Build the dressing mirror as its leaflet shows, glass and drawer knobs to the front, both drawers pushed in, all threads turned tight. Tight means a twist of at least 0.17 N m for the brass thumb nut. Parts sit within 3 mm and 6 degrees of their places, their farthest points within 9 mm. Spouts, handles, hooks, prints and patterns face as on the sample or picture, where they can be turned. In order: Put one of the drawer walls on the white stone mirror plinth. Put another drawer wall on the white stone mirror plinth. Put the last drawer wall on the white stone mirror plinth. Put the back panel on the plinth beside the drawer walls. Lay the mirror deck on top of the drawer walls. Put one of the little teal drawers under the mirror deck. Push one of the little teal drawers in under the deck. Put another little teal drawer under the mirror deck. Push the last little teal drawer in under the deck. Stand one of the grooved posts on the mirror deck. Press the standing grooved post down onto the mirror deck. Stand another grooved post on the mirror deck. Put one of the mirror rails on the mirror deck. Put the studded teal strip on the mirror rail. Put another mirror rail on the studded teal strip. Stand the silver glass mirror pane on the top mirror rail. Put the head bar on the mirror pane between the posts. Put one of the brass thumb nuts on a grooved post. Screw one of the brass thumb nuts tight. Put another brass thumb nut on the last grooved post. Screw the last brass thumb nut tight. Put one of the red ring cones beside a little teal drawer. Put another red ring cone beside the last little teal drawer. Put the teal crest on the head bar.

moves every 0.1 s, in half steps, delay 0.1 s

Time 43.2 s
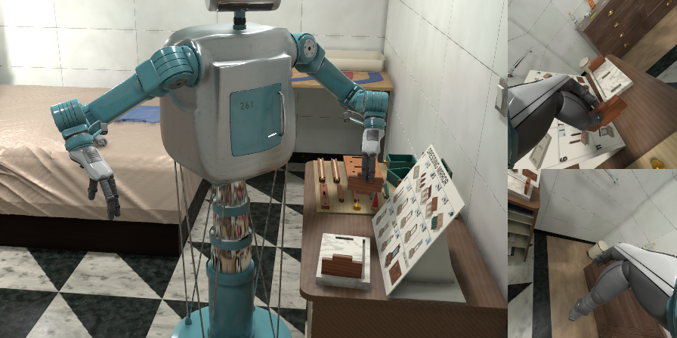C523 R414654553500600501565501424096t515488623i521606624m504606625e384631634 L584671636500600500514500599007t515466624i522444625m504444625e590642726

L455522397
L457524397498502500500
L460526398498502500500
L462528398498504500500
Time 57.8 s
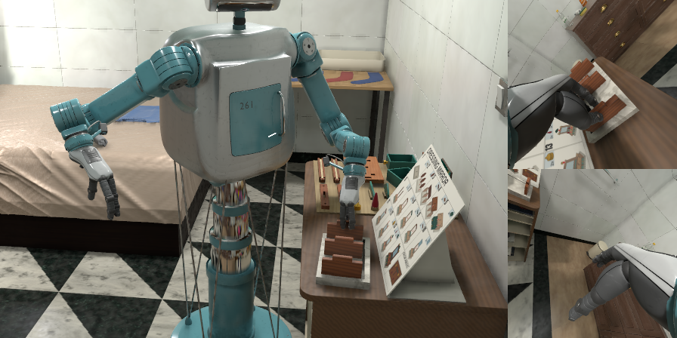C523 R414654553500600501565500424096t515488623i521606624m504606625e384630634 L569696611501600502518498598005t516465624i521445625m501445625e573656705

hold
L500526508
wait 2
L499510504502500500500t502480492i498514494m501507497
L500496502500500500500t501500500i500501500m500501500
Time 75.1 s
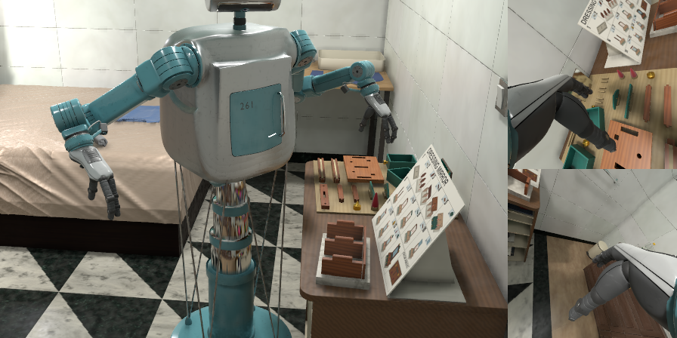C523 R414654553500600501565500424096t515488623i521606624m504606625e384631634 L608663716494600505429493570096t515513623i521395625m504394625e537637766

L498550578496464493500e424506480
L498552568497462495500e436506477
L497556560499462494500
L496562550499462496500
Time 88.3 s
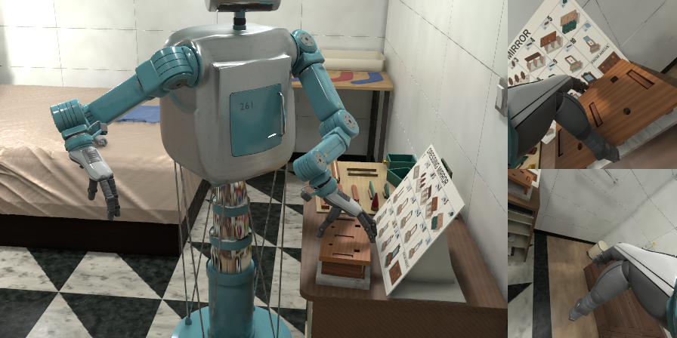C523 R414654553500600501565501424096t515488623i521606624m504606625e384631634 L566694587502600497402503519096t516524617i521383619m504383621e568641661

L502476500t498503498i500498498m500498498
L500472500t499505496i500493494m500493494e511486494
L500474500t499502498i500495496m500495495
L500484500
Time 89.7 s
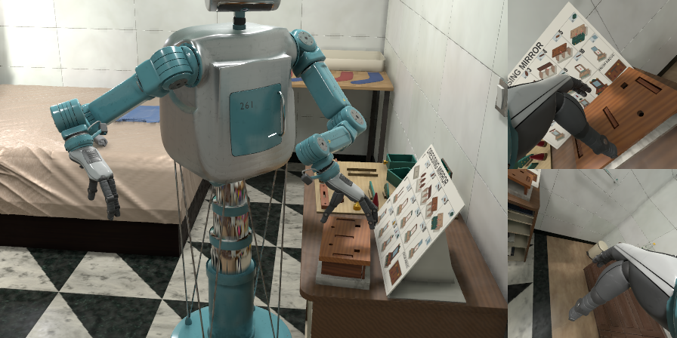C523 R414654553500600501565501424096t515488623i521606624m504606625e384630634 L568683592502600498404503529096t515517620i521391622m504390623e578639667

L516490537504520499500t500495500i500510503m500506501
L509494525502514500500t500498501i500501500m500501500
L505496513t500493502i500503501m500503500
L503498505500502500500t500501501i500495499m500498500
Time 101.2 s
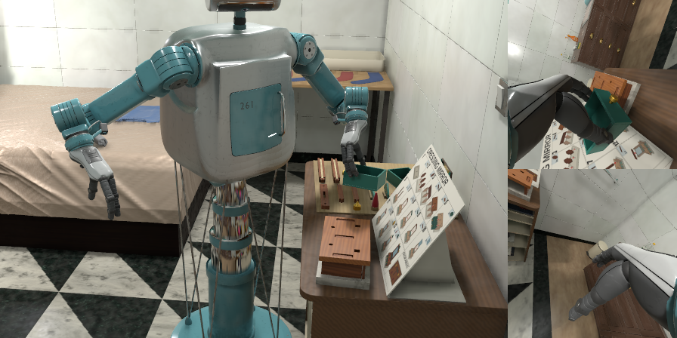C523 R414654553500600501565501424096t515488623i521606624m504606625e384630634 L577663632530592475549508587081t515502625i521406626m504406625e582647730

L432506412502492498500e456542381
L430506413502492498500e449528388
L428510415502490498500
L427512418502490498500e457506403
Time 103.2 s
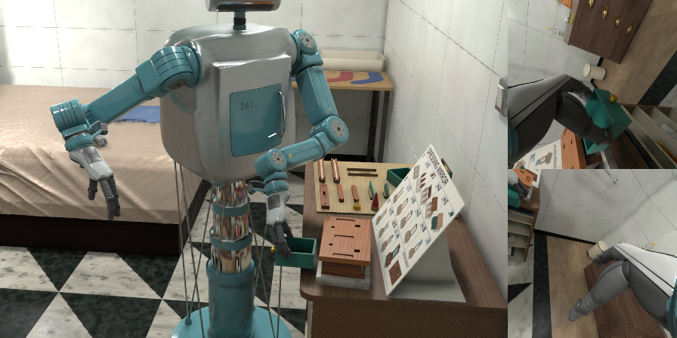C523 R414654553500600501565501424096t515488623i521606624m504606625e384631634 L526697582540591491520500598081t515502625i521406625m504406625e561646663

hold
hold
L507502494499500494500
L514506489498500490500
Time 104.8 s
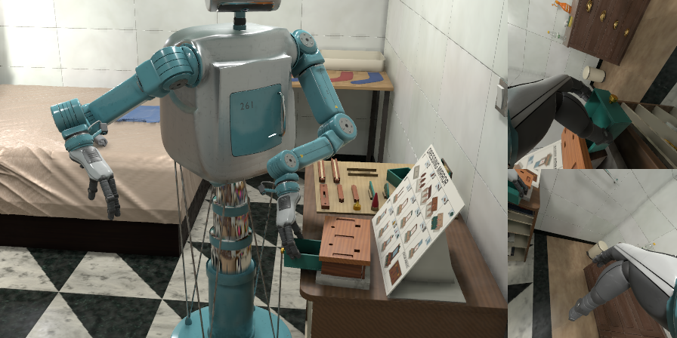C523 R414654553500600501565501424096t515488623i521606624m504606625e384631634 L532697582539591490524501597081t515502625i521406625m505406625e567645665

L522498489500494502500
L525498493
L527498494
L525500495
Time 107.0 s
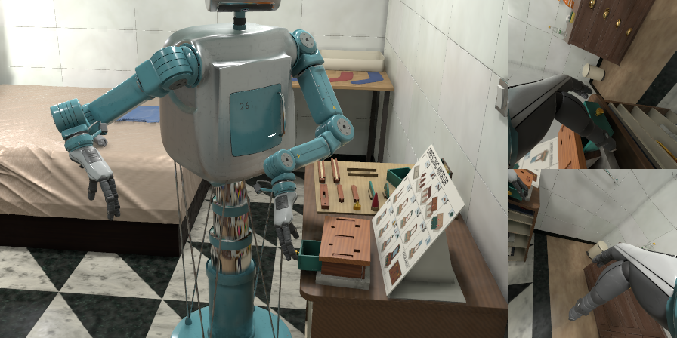C523 R414654553500600501565501424096t515488623i521606624m504606625e384631634 L528698587534594493520501598096t515512623i521394624m504394626e567648669

L493514555503498514500
L511510532502500510500
L531506510e530492514
L546502494500500502500
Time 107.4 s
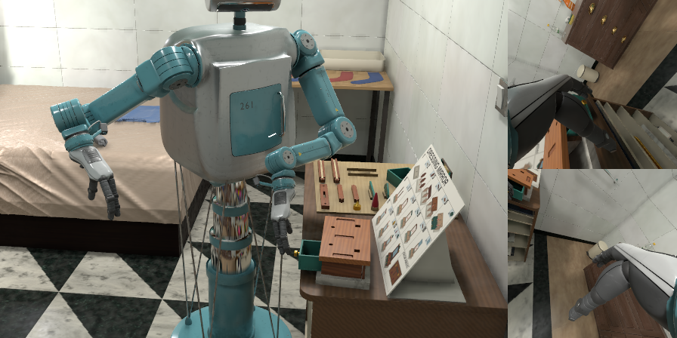C523 R414654553500600501565500424096t515488623i521606624m504606625e384631634 L527701596526596495519500598096t515512623i521394624m504394626e570650676

L553500489
L555500488
L551500489
L541500491m499499500
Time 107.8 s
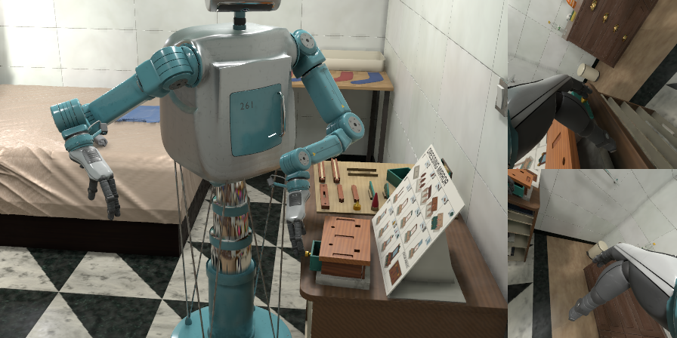C523 R414654553500600501565500424096t515488623i521606624m504606625e384630634 L537701594525597495519500598096t515512623i521394624m505394625e576647677

L529500494
L520500498
L514500497
L508500498
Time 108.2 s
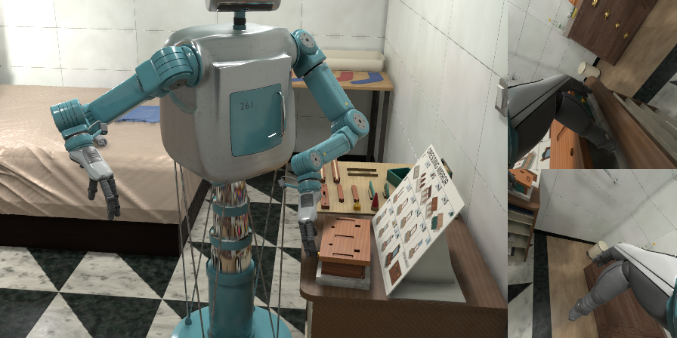C523 R414654553500600501565501424096t515488623i521606624m504606625e384631634 L544701593525597495519500598096t515512623i521394624m504393626e579646678

Lm499500499
hold
hold
hold
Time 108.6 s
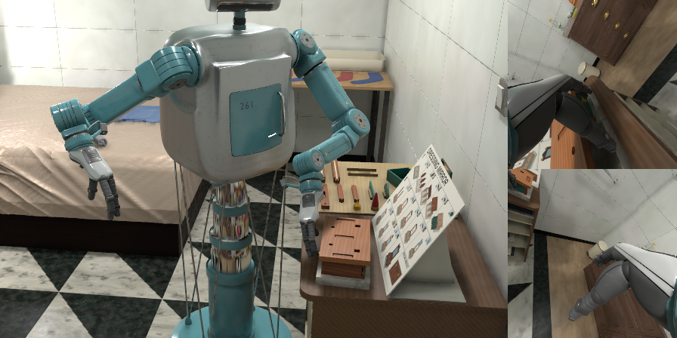C523 R414654553500600501565501424096t515488623i521606624m504606625e384630634 L545701593525597495520500598096t515512623i521394624m505393625e580645678

L494490501t500502499i500498499m498498499
L488476503
L486454501m498498499
L490436502m500500501e513482485
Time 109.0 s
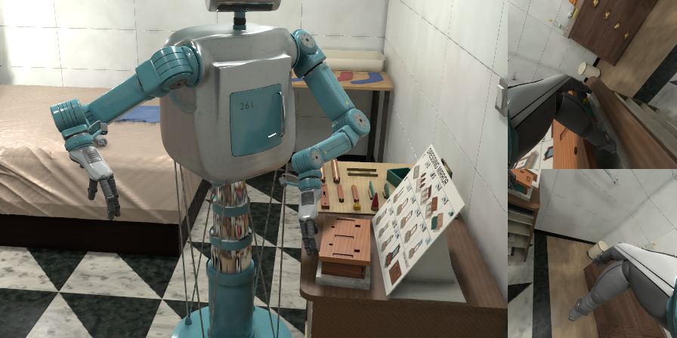C523 R414654553500600501565501424096t515488623i521606624m504606625e384630634 L544699593525597495519500598096t515514622i521393624m504392624e580645678

L497436503500492500500m501500501e511482483
L503446505500484502500
L517454513500474502500
L532458524500466500500
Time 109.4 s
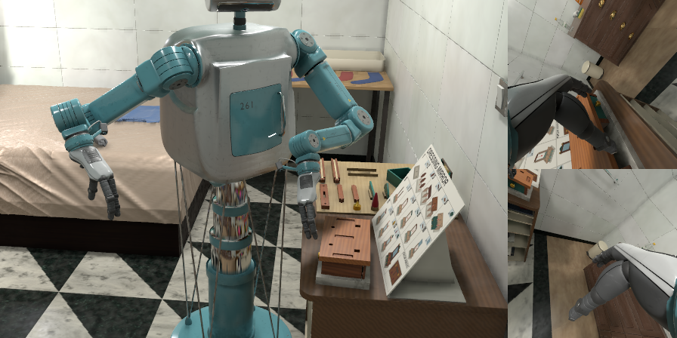C523 R414654553500600501565501424096t515488623i521606624m504606625e384630634 L543685594525597497512501599096t515515622i521392623m504391625e582642676

L544466533498464500500
L553472538498464500500
L562480542498462502500
L565484543498462502500
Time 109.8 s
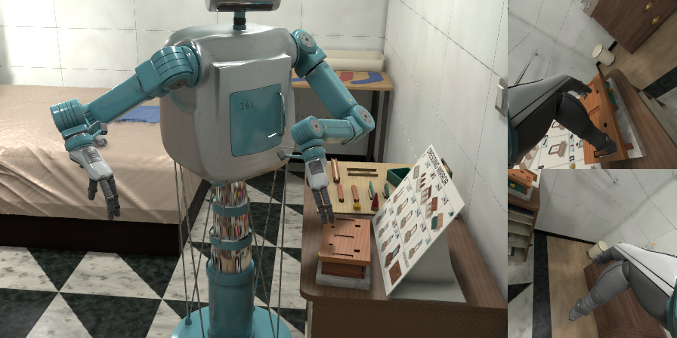C523 R414654553500600501565501424096t515488623i521606624m504606625e384631634 L553678602524597502485502599096t515515622i521392623m504391625e585643682

L567488547498464500500e525496540
L572490548498464500500e528492543
L577494551498464500500
L575498553500464502500
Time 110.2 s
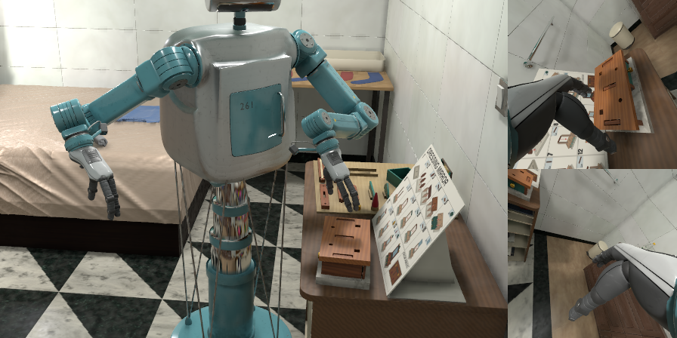C523 R414654553500600501565500424096t515488623i521606624m504606625e384631634 L566675611522597506462503592096t515515622i521392623m504391625e589642689

L567498547500470500500
L557500539498474500500
L546502531498480500500
L534502523500486500500
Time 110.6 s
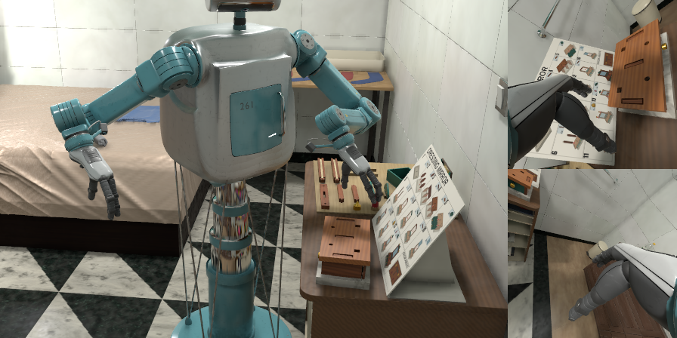C523 R414654553500600501565500424096t515488623i521606624m504606625e384631634 L581675622519598509440504580096t515515622i521392623m504391625e593641701

L517500513500492500500
hold
L500500500
hold
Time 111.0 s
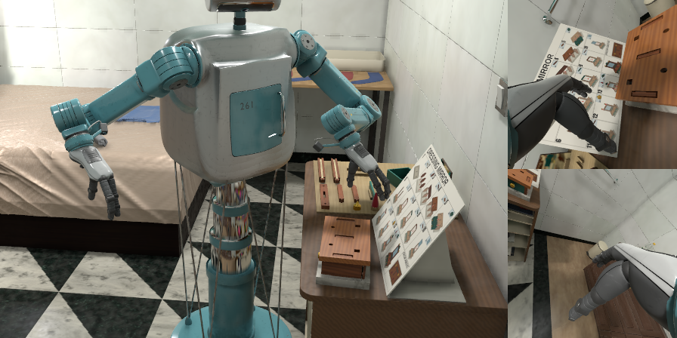C523 R414654553500600501565501424096t515488623i521606624m504606625e384631634 L585675624518598510436504577096t515515622i521392623m504391625e594641703

B499499501
B493493511
B482483528
B472473544
B468469551
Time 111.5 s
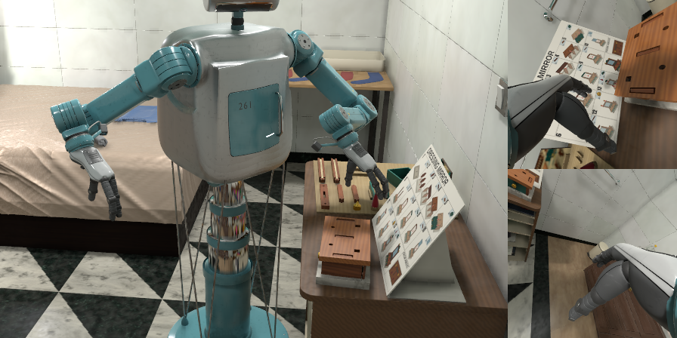C523 R415653550500600501569501428096t515488623i521606624m504606625e378631628 L581676630517598511432503573096t515515622i521392623m504391625e582641712

B471471547
B479479533
B491491515
hold
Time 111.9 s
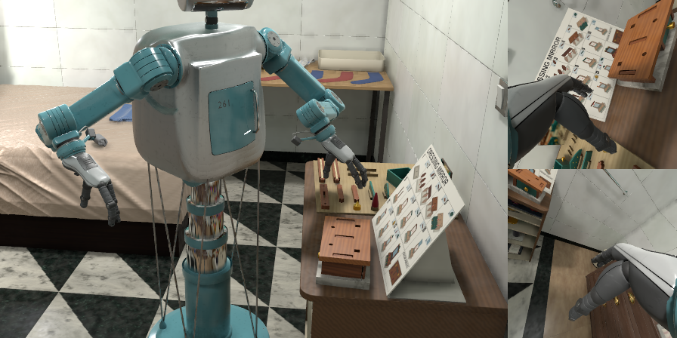C523 R414654543500600501577500436096t515488623i521606624m504606625e370630618 L570675643516598513424504565096t515515622i521392623m504391625e566641722

hold
hold
hold
hold
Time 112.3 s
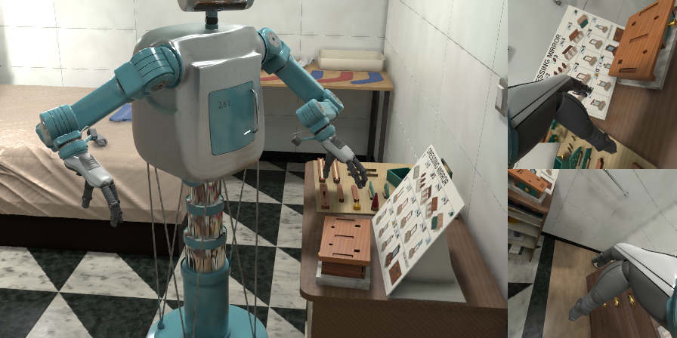C523 R415654543500600501577501436096t515488623i521606624m504606625e371631618 L570675643516598513424504564096t515515622i521392623m504391625e565641722

hold
hold
hold
hold
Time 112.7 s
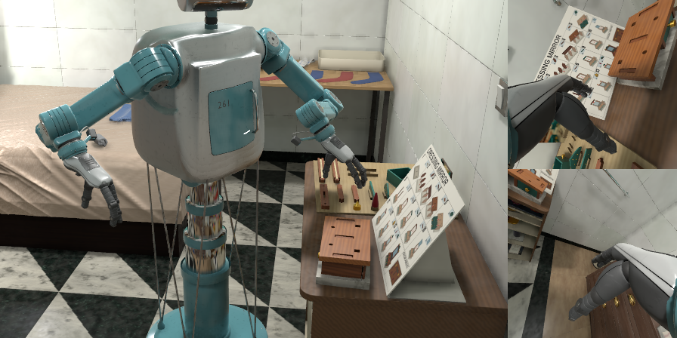C523 R415654543500600501577501436096t515488623i521606624m504606625e371631618 L570675643516598513424504564096t515515622i521392623m504391625e565641722

hold
L500498500
hold
hold
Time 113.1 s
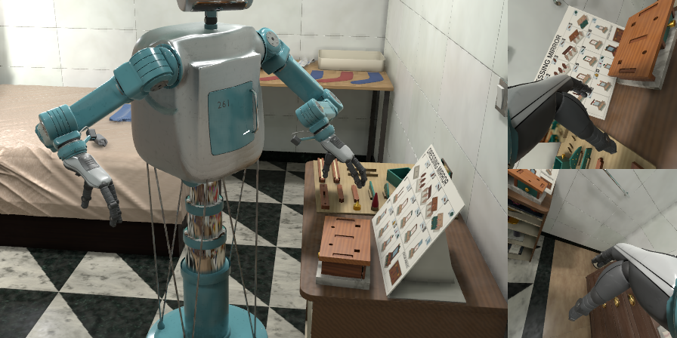C523 R415654543500600501577501436096t515488623i521606624m504606625e370631618 L570675643516598513424504564096t515515622i521392623m504391625e565641722

hold
R500496500 L500496500e492502502
R500484500e500488500 L500484500e478504503
R500468500e500474498 L500468500e466498503
R500454500e497462497 L500454500e463488500
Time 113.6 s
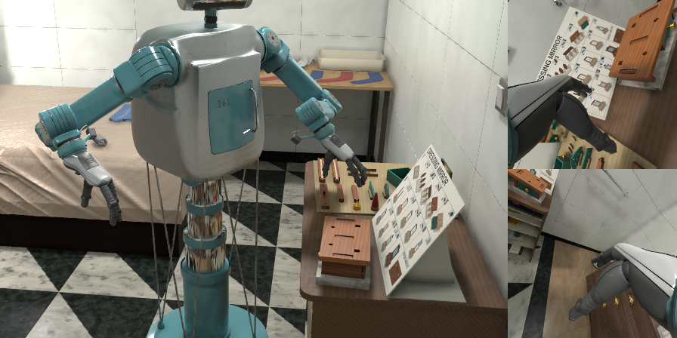C523 R415652543500600501577501436096t515488623i521606624m504606625e370629618 L570673643516598513424504565096t515515622i521392623m504391625e563641722

R500444500e497456495 L500444500e465482497
R500448500e497458497 L500448500e469478497
R500454500e498460498 L500456500e471476500
R500460500e498462500 L500460500e473474500
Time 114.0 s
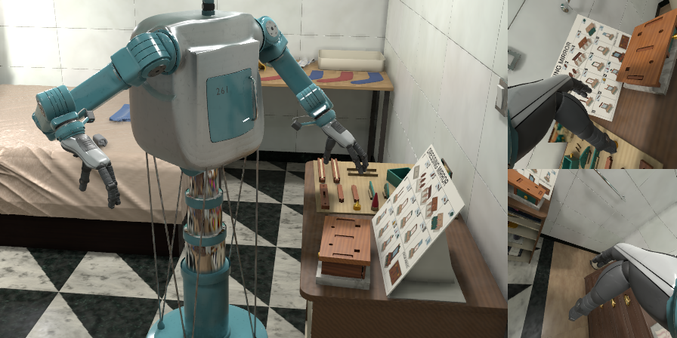C523 R415641543500600501577500436096t515488623i521606624m504606625e370621617 L570662643516598513424504565096t515515622i521392623m504391625e556638722

R500458500e498460498 L500458500e473474498
R500460500e500462498 L500458500e469476497
R500468500e500464502 L500468500e463478500
R500484500e503476503 L500484500e463490500
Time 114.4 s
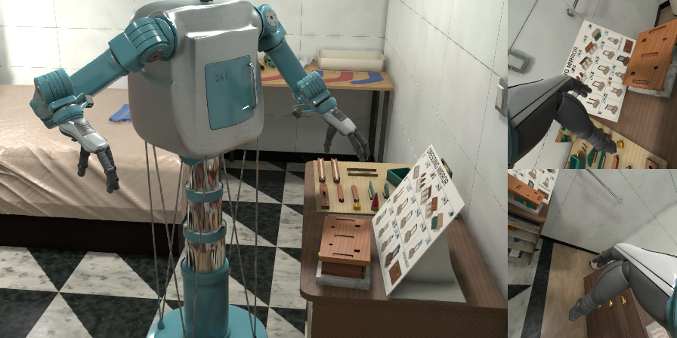C523 R415632543500600501577501436096t515488623i521606624m504606625e370612616 L570653643516598513424504564096t515515622i521392623m504391625e550632721

Le475502499
hold
hold
hold
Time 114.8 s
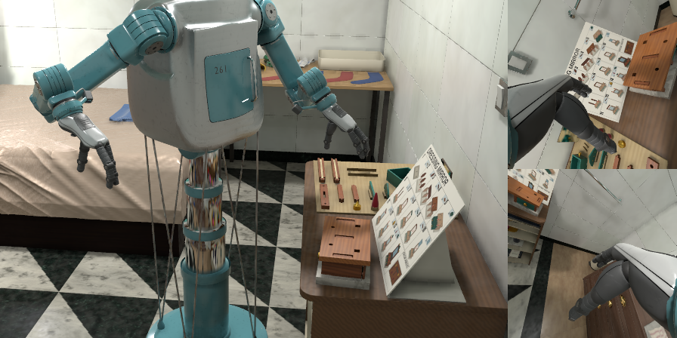C523 R415630543500600501577501436096t515488623i521606624m504606625e370609617 L570652643516598513424504565096t515515622i521392623m504391625e545631721

R500498500 L511504512500496500500
L526510527498490500500
L547520547498482500500
L565526562496474501500
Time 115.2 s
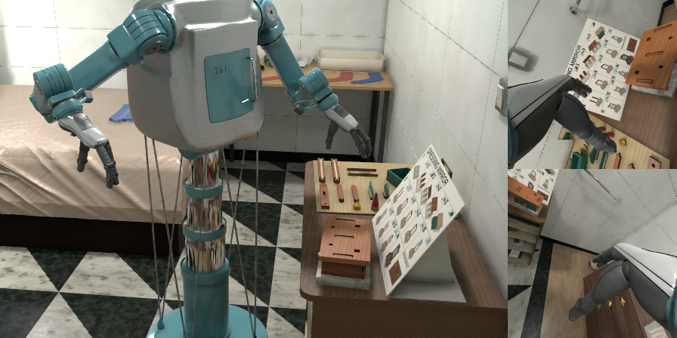C523 R415630543500600501577501436096t515488623i521606624m504606625e370609617 L573653646515598513422504562096t515515622i521392623m504391625e545631723

L573532572497470503500
L576532576497468503500
L578534575498466500500
L578534575498466500500e502488538
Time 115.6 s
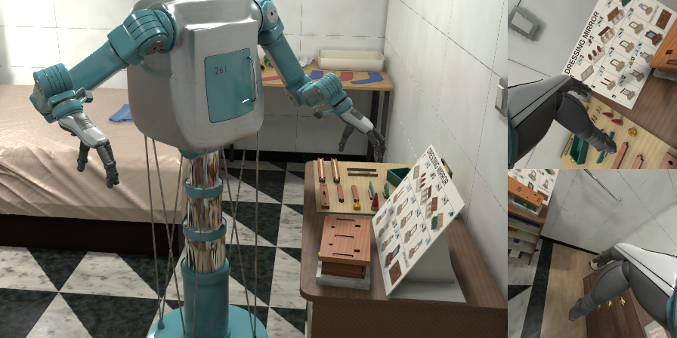C523 R415630543500600501577500436096t515488623i521606624m504606625e370609617 L587659660511598514410504544096t515515622i521392623m504391625e544630734

L576534576496468501500e506486536
L576534576496468501500
L576534576496470501500
L575536574496472501500
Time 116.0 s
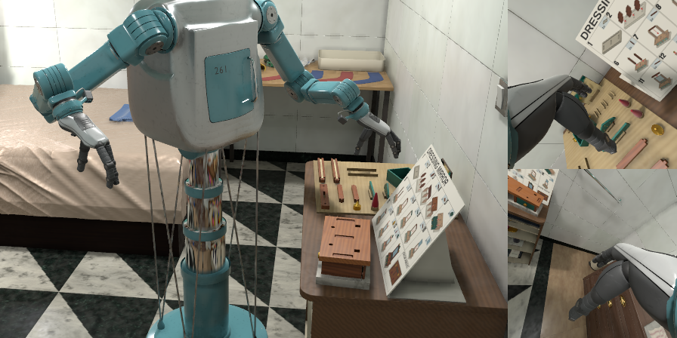C523 R415630543500600501577500436096t515488623i521606624m504606625e370609617 L603666677506599513402503521096t515515622i521392623m504391625e545627742

L575538574496472501500
L575538574496472501500
L575538574498474500500
L575540572498476500500
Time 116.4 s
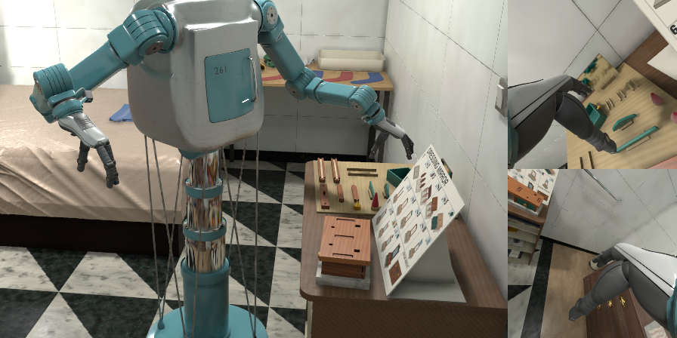C523 R415630543500600501577501436096t515488623i521606624m504606625e370609617 L619674693502599511400502500096t515515622i521392623m504391625e546626744

L572544570496476501500
L570546567496476501500
L559546557498478500500
L546544541498482500500
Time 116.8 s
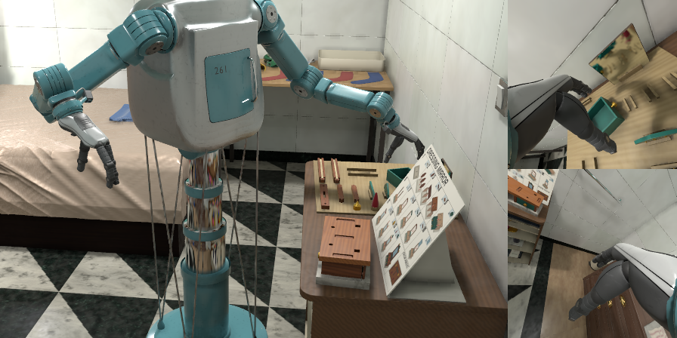C523 R415630543500600501577501436096t515488623i521606624m504606625e370609617 L634684708499600509402500482096t515515622i521392623m504391625e551624740

L525538521
L510528506
L500516500502500498500
L500506498
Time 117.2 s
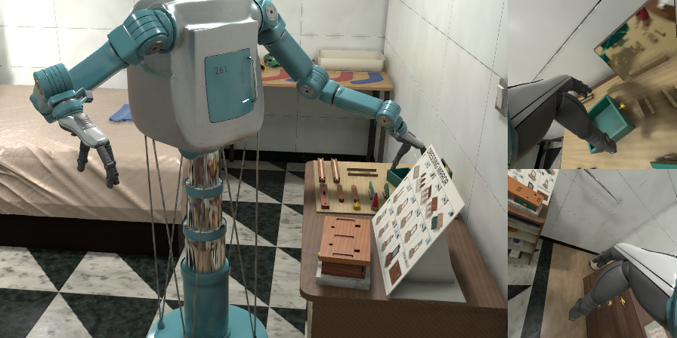C523 R415630543500600501577501436096t515488623i521606624m504606625e370609617 L641692714498600508403500474096t515515622i521392623m504391625e554623734

hold
hold
hold
L500514500t500495502i500505502m500507501
